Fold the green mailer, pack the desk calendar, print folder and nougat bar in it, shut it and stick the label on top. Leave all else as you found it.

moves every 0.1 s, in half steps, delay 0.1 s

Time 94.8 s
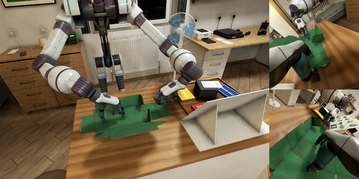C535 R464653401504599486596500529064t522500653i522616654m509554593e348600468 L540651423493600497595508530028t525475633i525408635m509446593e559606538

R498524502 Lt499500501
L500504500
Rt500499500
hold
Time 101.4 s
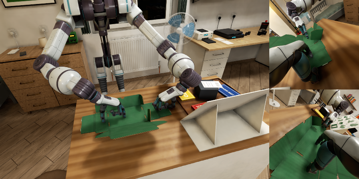C535 R464654401505599486596499529066t521499653i521618654m509554593e350601468 L537659419492600497596508527029t524476633i525408635m509446593e554607532

Ri502500500 L482460492t499497499
R496536502 L470454490t499497498
R496538502i502499501 L456452485
L450460483
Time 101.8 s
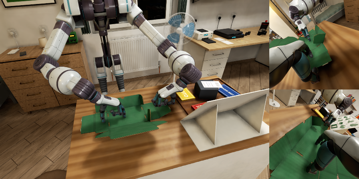C535 R464654401505599486596499529067t522499653i522618654m509554593e350601468 L535651419492600497596508528029t524476634i525408635m509446593e556606532

L450474483t499497498
Rt505502501 L470490488
Rt505502501i502498501 L500506496
L522514502500500504500t499499500
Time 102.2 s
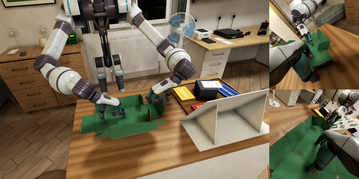C535 R464654401505599486596499529066t521500653i521618654m509554593e350601468 L527644417492600497596508527026t524474632i525408635m509446593e554605530

Ri502497501 L530514504500502508500t500500501
Rt505502501 L526508504498502514500t500500501
L522502504496502522500t500501501
Ri502497500 L520500506494502526500t500501501
